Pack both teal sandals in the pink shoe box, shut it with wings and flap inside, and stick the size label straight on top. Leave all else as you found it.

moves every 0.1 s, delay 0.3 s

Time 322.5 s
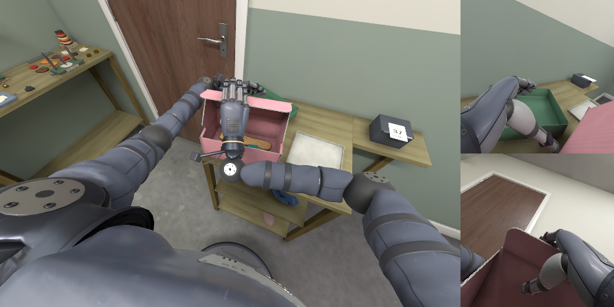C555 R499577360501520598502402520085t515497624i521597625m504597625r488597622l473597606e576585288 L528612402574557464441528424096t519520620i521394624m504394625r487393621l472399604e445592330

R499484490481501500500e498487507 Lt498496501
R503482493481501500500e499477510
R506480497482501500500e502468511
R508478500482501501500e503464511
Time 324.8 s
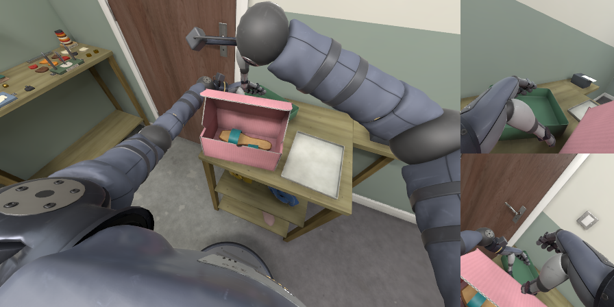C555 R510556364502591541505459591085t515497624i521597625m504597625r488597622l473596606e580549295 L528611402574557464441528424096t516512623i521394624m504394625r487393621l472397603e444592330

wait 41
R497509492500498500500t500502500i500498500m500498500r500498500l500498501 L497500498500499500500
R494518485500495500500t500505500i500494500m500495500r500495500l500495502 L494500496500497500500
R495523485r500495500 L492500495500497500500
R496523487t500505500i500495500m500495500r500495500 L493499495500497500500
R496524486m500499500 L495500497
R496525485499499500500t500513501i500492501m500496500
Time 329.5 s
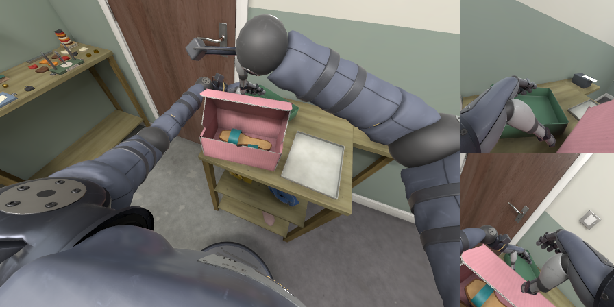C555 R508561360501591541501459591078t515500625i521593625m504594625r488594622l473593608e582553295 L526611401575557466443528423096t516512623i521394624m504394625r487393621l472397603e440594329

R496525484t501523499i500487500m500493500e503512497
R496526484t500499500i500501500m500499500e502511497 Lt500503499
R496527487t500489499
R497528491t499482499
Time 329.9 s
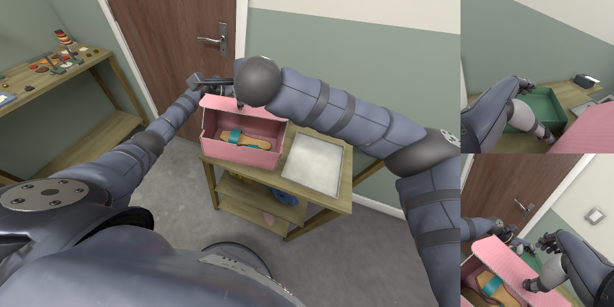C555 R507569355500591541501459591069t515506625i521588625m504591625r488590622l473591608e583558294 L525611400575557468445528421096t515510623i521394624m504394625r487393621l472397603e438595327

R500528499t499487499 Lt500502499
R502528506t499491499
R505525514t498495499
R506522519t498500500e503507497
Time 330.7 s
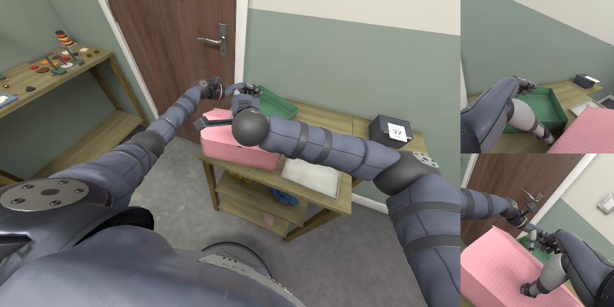C555 R506592354500592540500460592080t516495623i521589626m504589625r488590622l473591608e584570291 L524612400575557468445528421096t514510623i521394624m504394625r487393621l472397603e439596328

Rt496511500 Lt504508497
Rt496512500
Rt497512500 Lt505508497
Rt497510500
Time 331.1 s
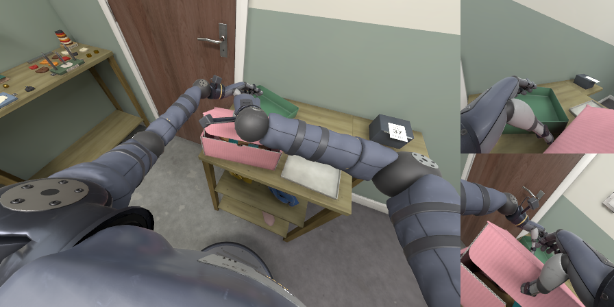C555 R508595359500592540500460592077t516497624i521589626m504589625r488590622l473591608e584570291 L525612401575557468445528422096t513508624i521394624m504394625r487393621l472397603e439595328

Lt505508497
Lt506508497
Rt498507501
Lt506509497
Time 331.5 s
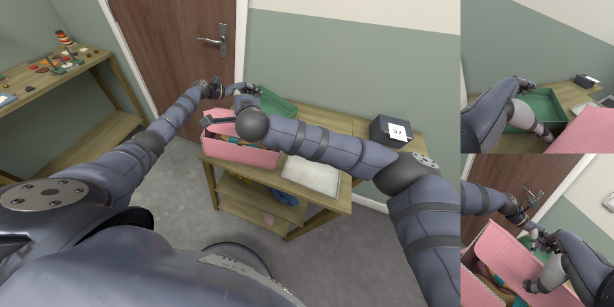C555 R508595359500592540500460592071t515504624i521589626m504589625r488590622l473591608e584570291 L525612401575557468445529422096t514508624i521394624m504394625r487393621l472397603e439596328

Lt506509497
Lt507509497
hold
hold
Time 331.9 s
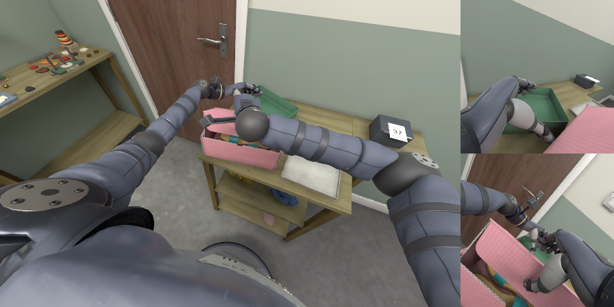C555 R508595359500592540500460592069t514505624i521589626m504589625r488590622l473591608e584570291 L524612401575557468445529422096t514508624i521394624m504394625r487393621l472397603e439596328

Rt499505501
hold
Lt507509497
hold
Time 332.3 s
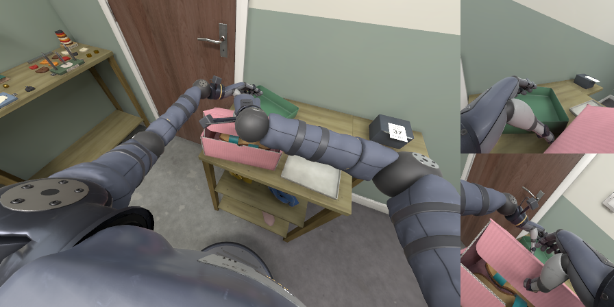C555 R508595359500592540500460592069t514505625i521589626m504589625r488590622l473591608e584570291 L524612401575558468445529422096t515508624i521394624m504394625r487393621l472397603e439595328

Rt500505500
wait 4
Rt500505500 Lt506508497
Lt505508497
hold
Lt504507497
hold
Lt503507497
hold
hold
Rt499505500 Lt504507497
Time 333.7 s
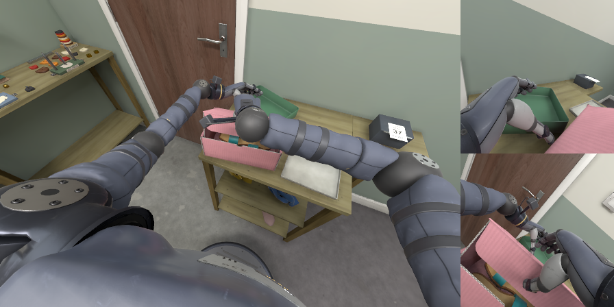C555 R508595359500592540500460592070t515504624i521589626m504589625r488590622l473591608e584570291 L525612400575557468445529422096t515509623i521394624m504394625r487393621l472397603e439596328

hold
hold
hold
Lt504508497
hold
hold
hold
hold
Rt498505500
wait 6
Rt498505501
hold
hold
hold
hold
hold
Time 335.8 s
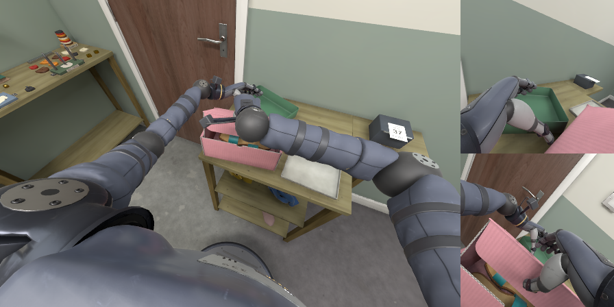C555 R508595359500592540500460592070t515504625i521589626m504589625r488590622l473591608e584570291 L525612400575557468445529422096t514509623i521394624m504394625r487393621l472397603e439596328

hold
hold
Rt498505500
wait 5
Rt499505499
hold
hold
hold
hold
Rt499504501
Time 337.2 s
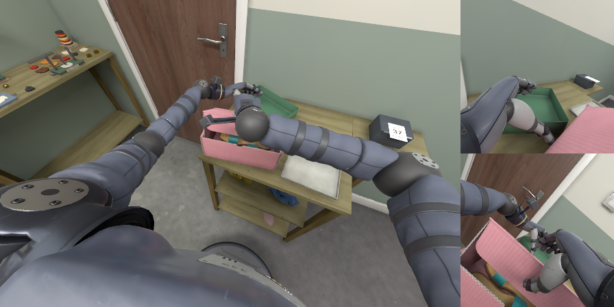C555 R508595359500592540500460592069t515505624i521589626m504589625r488590622l473591608e584570291 L525612400575557468445529422096t514509623i521394624m504394625r487393621l472397603e439596327

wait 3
Rt499504501
hold
hold
R500510498502500500500
R499519494503500500500
R498522490t499504500
R497519488502499500500
R497515488499499499500t500502500i500496500m500499500r500494500l500495501 L500499499t503505498
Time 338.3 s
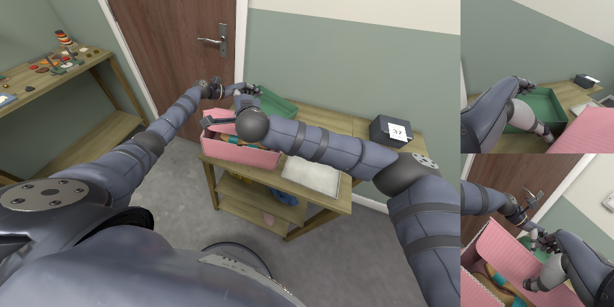C555 R508597359500591541500459591070t515505625i521589626m504589625r488590622l473591608e585571290 L525612400575557468445529422096t514510623i521394624m504394625r487393621l472397603e439596327

R497510491496500499500t501505500i500493501m500496500
R498506495493500500500m500496500e498495503
R499503498491500500500e498495503
R500501499491500500500t499505500i500495500
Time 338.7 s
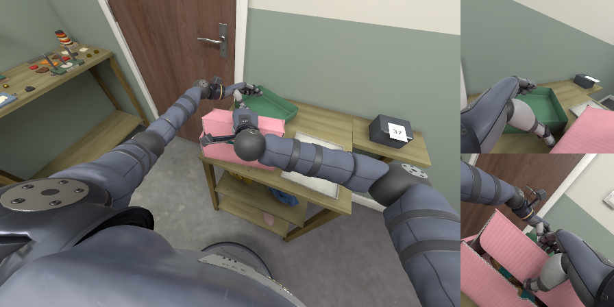C555 R507604354500590543499457590072t515505625i521592625m504591625r488589622l473590609e585577288 L525612400575557468445528422096t515513621i521394624m504394625r487393621l472397603e439596328

R500501499490500500500
R500502499490500500500
R500502499491500500500
R500502499491500500500
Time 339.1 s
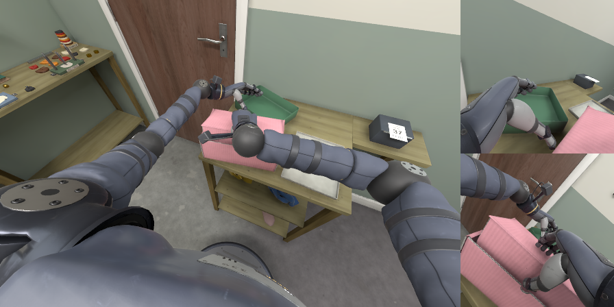C555 R506606353500594533500467594069t516506625i521590626m504590625r488584622l473586609e584576289 L525612400575557468445528422096t516515621i521394624m504394625r487393621l472397603e439596327

R500502499490500500500t500505500i500496500m500496500r500498500l500499500
R500502500490500500500t500503500i500497500 Lt500501500
R500503500491500500500t500501500l500498500e495493504 Lt499501500
R500504500491500499500i500498500 Lt499499501
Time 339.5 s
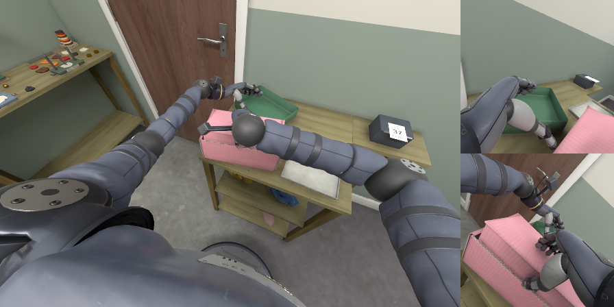C555 R506606352500598521500479598068t515507625i521589625m504590625r488584622l473586609e582574290 L525612400575557468445528421096t517516620i521394624m504394625r487393621l472397603e439596327

R500505499490500500500t500499500i500499500 Lt498499501
R499507499491500500500m500497500 Lt498498502
R499509499492500500500m500497500r500499500 Lt499497502
Rt500497500i500502500m501500500r500507500l500505500
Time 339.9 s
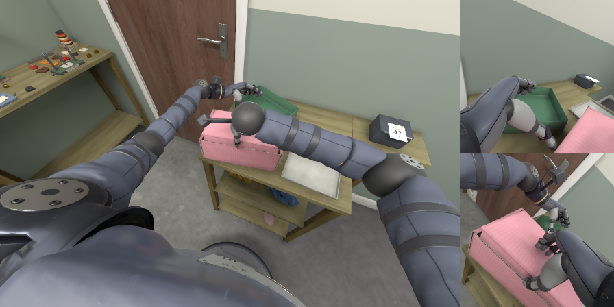C555 R506608351500600508500492600067t515507625i521588625m504590625r488583622l473584610e580572292 L525612400575557468445528421096t517516621i521394624m504394625r487393621l472397603e439596328

R500502500498500500500
Rm500501500
Ri500501500l500503499
R500499500t500503499i500495500m500496500r500496500l500498500 L500498501t500496501i500508502m500504500r500505500l500504502
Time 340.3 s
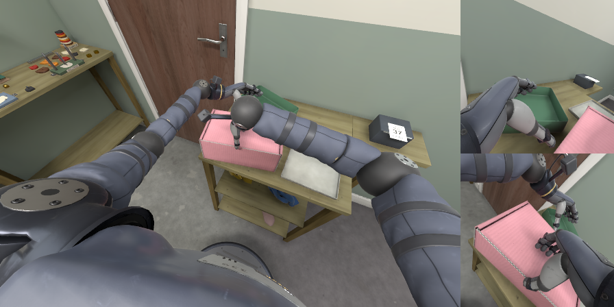C555 R506610351500600497500503600068t515506625i521588625m504589625r488586622l472587610e578573292 L525612400575557468445528421096t515512623i521394624m504394625r487393621l472397603e439596327

R502487500t500510499m500489500r500490500l500497500 L500488503t500488502i500517502m500512500r500513500l500510505
R508476500501500500500t500510500i500495500r500494500l500497500 L498477504502501501500t500489501r500512500l500510505
R526480501503501500500t500505500i500495500m500495500r500495500l499501499 L488474494507504503500t500488500i500511500m500511500r500512500l500511503
R544492501505502499500t500503500i500495500m500498500r500497500 L477477481511506505500t500490500i500509500m500512500r500512500l500511502
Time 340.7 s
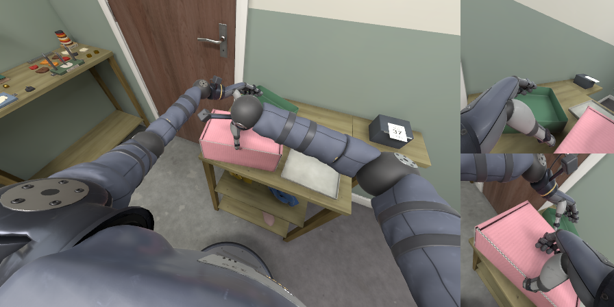C555 R506610351500600497500503600066t515506624i521586625m504587625r488587622l473587610e579572292 L525611400575557468445528421096t515510624i521399625m504396625r487396621l472400605e439595328

R554499501507503499500i500498500l499499498e545500479 L470482473514508505500t500489500i500510500m500512500r500512500l500513501
R556502501508503498500t500512499i500495500m500496500l499498498 L469484471515509505500t500488500i500510500m500512500r500512500l500512500
R556503502507503498500t500504500i500498500m500499500l500500498 L470487473515509506500t500490500i500511500m500512500r500512500l500511500
R555503502507503499500t500511499i500492500m500497500l500500499 L472489475514508506500t500490500i500512500m500512500r500512500l500509500
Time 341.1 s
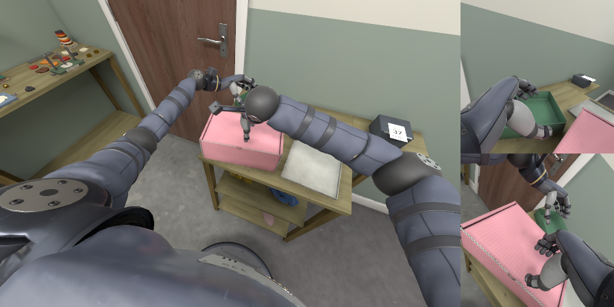C555 R516604351501600501501499600051t515514624i521581625m504579625r488580622l473583611e587570289 L519602398571563470440533427069t515496625i521414626m504410626r487411621l472414609e432593328

R556503502507502499500t500494500i500501500m500502500 L476492479514509505500t500490500i500506500m500512500r500511500l500505500
R556504501507502498500e534500467 L481496483514509505500t500490500i500506500m500506500r500505500l500503500
R556504501507503498500e530499467 L486500488515509506500t500496500m500505500r500503500
R555503502507503499500e527499466 L490503492515509506500t500496500
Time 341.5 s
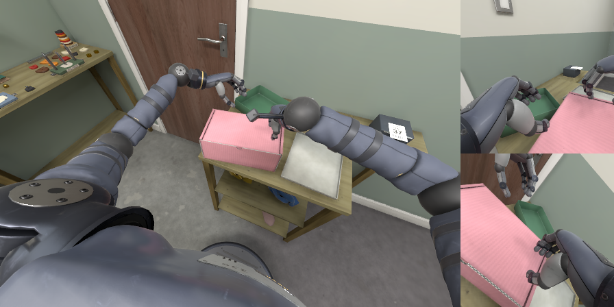C555 R540604353503599512506488599040t515521624i521576625m504577625r488579622l473582609e605571278 L506597386562575477429541443042t515483625i521428626m504425626r487426622l472428610e416592322

R555503502507503499500e524500466 L492504494514509506500t500495499i500504499m500503499
R556503502507503498500e521501466 L493505495514508506500t500497500i500500499m500501500
R556503502507503498500e519499467 L493506495514508506500
R555503502507503498500e516498469 L494506495514508505500m500499500
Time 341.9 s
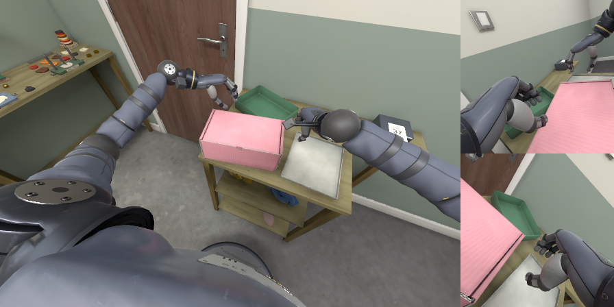C555 R564606354506597522509477597048t515515624i521578625m504579625r488579622l473581609e618571263 L499597381553584487419546463027t515475625i521434626m504433626r487433622l472431610e410590319

R555504501507503499500e513500470 L495505496511506504500
R555503502507502499500e511499472 L496503497508504503500
R556504502507503498500e509499475 L498501498504502502500
R556503502508503498500e507499478
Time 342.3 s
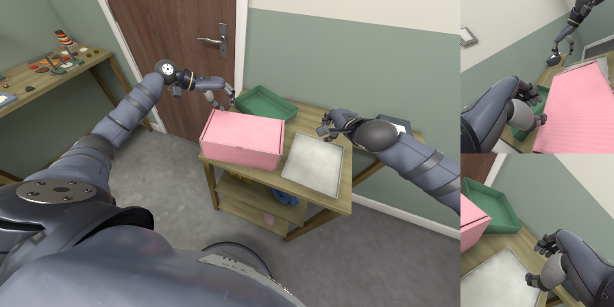C555 R588607355510594532512467594048t515515624i521578625m504579625r488579622l473581609e626571249 L496599380545589500412544483023t515472625i521434625m504434625r487433622l472431610e407590318

R555504501509503499500e505502480
R555504501510504498500e503505483
R555504501512505497500 L500500500
R555503502514505497500
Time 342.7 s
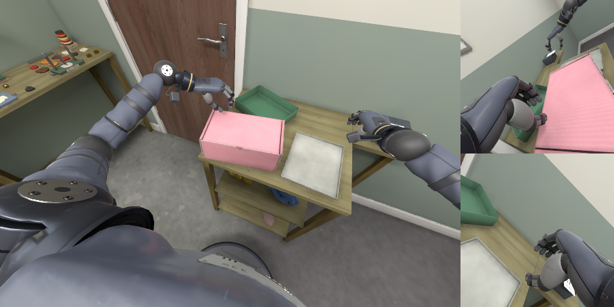C555 R612608356513590541515457589048t515515624i521578625m504579625r488579622l473581609e630571239 L495600379542591505410542490024t515472625i521434625m504433625r487433622l472431610e406589317

R555504502516506497500
R553504502517507497500
R549505501516506497500
R546504501515506497500
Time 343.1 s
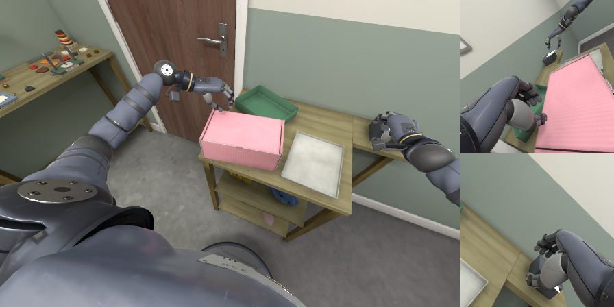C555 R637609357519581555518442579048t515515624i521578625m504579625r488579622l473581609e631575232 L495600379542591505410542489024t515472625i521434625m504433625r487433622l472431610e406589317

R539504500513506497500
R532505500510505497500
R521504500507503498500
hold
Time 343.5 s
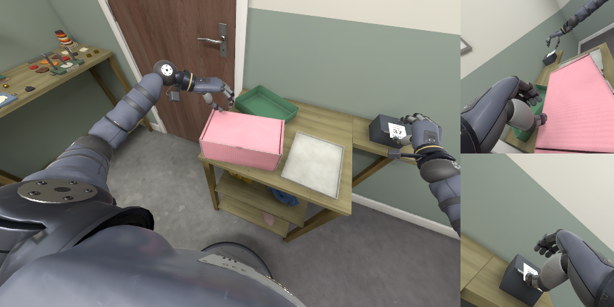C555 R658610359527565571522424562048t515515624i521578625m504579625r488579622l473581609e622592232 L495600379542591505410542489024t515472625i521434625m504433625r487433622l472431610e406589318

R501499500501501500500
hold
hold
hold
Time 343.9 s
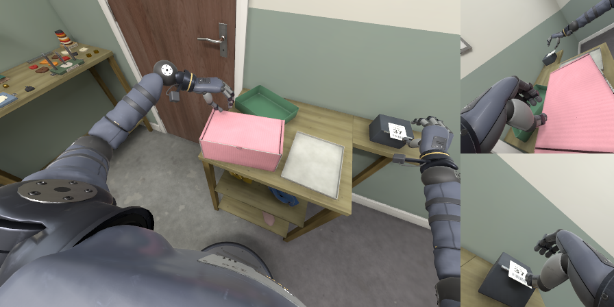C555 R668612359532557576522418553048t515515624i521578625m504579625r488579622l473581609e613602238 L495600379542591505410542489024t515472625i521434625m504433625r487433622l472431610e406589317

R500512500t500505500i500495500m500495500r500495500l500494500 Lt500494499i500503500m500505500r500505500l500506500
R500524500
R500527501i500495500r500495500l500494500 Lt500495500i500503500m500505500r500505500l501506500
R501521503t500504500i500495500m500496500r500495500l500495500 Lt500497500i500504500m500505500r500505500l501506500
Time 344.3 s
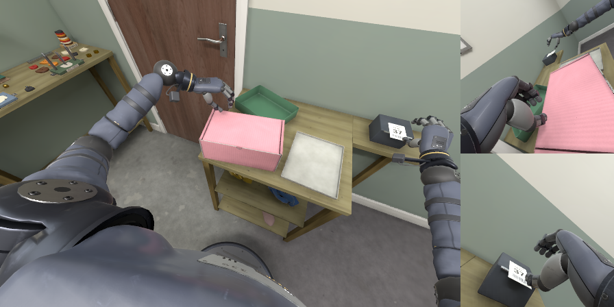C555 R668611359532557576522418552048t515515624i521578625m504579625r488579622l473581609e613602239 L495600379542591505410542489024t515472625i521434625m504434625r487433622l472431610e406589317

R503513505i500495500m500496500r500495500l500495500 Lt500497500m500505500r500505500l500506500
R503506507i500495500m500496500r500495500l500495500 Lt500496500i500504500m500505500r500505500l500506500
R503502507t500503500i500495500m500496500r500495500l500495500 Li500504500m500505500r500505500l500506500
R502502506i500495500m500496500r500495500l500495500e495498512 Lt499496500i500504500m500505500r500505500
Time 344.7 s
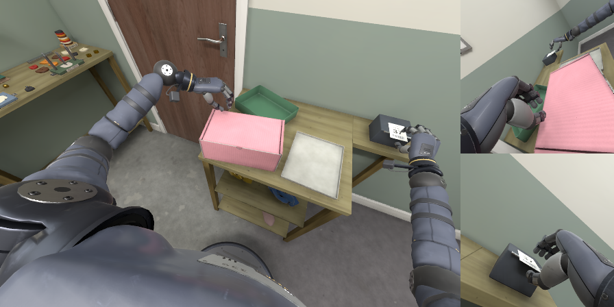C555 R668622359532557576522418553036t515521624i521571625m504572625r488572622l473573609e607606243 L495600379542591505410542489012t515466624i521438625m504440625r487440622l473440610e406589317

R502503504t500503500i500495500m500496500r500495500l500495500 Lt499496500i500504500m500505500r500505500
R501502503t499503500i500495500m500496500r500495500l500495500 Lt500496500i500504500m500504500r500504500
Rt499503500i500495500m500496500r500495500l500495500 Lt500496500i500504500
R501499501t500504500i500495500m500496500r500495500l500495500 Lt500497500i500504500
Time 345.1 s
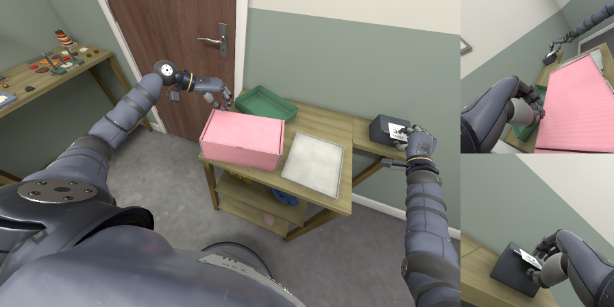C555 R669623362532557576522418553028t516524624i521565625m504567625r488566622l472566609e605605249 L495600379542591505410542489002t515462624i521443625m504447625r487446622l472446610e406589317

R500498501t500504500i500495500m500496500r500495500l500495500 Li500501500
R500497500t500504500i500495500m500496500r500495500l500495500 Lt501493498i500503499m500502499
Rt500504500i500494500m500496500r500495500l500495500 Lt501488495i500505497m500503498
Rt500504500i500494500m500495500r500495500l500495500 Lt501489496i500505498
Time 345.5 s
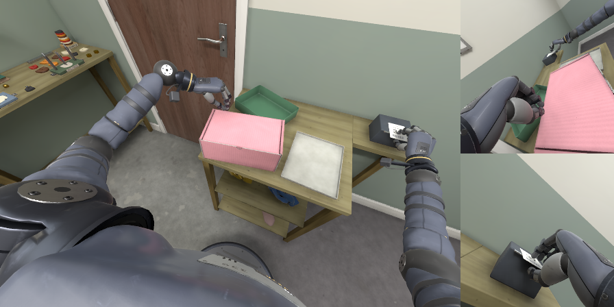C555 R670623363532557575522418553018t515527624i521559626m504562625r488559622l472560609e604604251 L495600379542591505410542489000t515459625i521447626m504449626r487449622l472447610e406589318

R500499500t500504500m500495500r500495500 Lt500497499i500502500m500501500
R500497500t500504500m500495500 Li500502500
R499489497t500504500m500495500
R498480494t500504500i500499500m500496500
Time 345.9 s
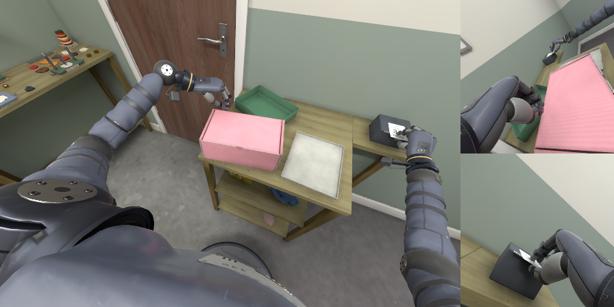C555 R670623363532557576523418553008t515532624i521553626m504557625r488553622l472554609e604604251 L495600379542591505410542489000t515456624i521446625m504450625r487449622l472447610e406589318

R497467492t500504500
R494457490t500505500
R484457490t500505500
R472463491501499500500t500505500
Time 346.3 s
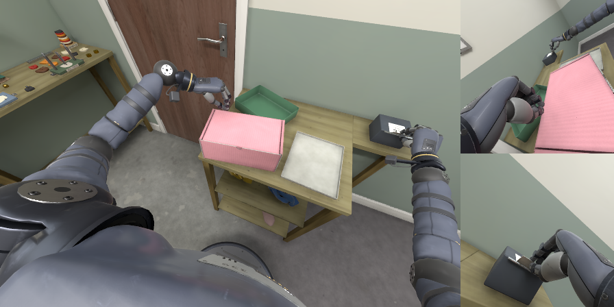C555 R669617361532557575523418553000t515537624i521551626m504551625r488551622l472553609e607604246 L495600379542591505410542489000t515457624i521446626m504450626r487449622l472447610e406589317

R458477496502497499500t500504499i500497499m500499500
R448491500503496499500t501508497i500494498m500497499
R444499503503497499500t501511496i499493497
R445499503503497499500t501512495i499492496m500497498
